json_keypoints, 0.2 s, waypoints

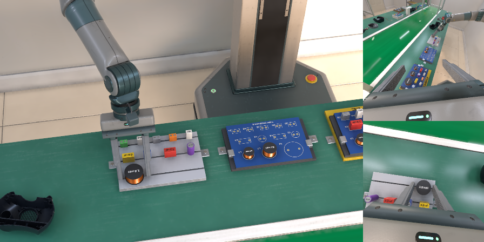R 622 -549 35, 39 -1 -92, 0 -100 0, 60. L 547 189 312, 19 -79 -58, -86 -42 29, 128. Base. Camera 1511 -536 1306, -63 8 -77, 15 99 -2
{"right": {"points": [575.2, -548.2, 145.3, 621.8, -508.6, 34.5, 621.4, -589.1, 34.8]}, "left": {"points": [523.8, 284.6, 381.5, 483.1, 158.4, 333.6, 610.6, 220.4, 290.9]}, "base": [0.0, 0.0, 0.000]}

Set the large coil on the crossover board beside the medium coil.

{"right": {"points": [575.6, -547.4, 144.0, 622.0, -535.0, 33.3, 621.9, -561.1, 33.4]}, "left": {"points": [523.7, 284.8, 381.4, 483.1, 158.5, 333.5, 610.6, 220.5, 290.9]}, "base": [0.0, 0.2, 0.000]}
